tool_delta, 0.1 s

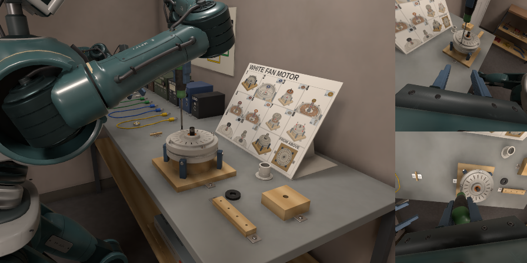R -47 170 865, 0 100 0, 73 0 -68, 29. L -208 242 977, 65 55 -52, -62 -1 -78, 48. Base. Camera 436, 0 36 93, 100 0 0

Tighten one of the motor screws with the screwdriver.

R500502503499501560473 L500500500 B500500500
